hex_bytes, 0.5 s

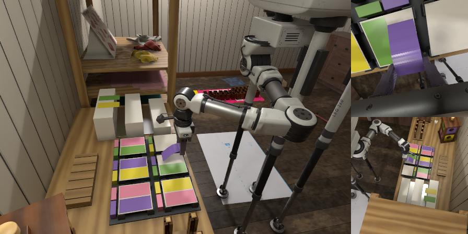R 43 568 639, -1 100 1, -19 -1 98, 50. Base. Camera 659, 2 55 83, 100 -4 0

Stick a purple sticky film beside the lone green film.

81B8059568137EA7E397B800800800
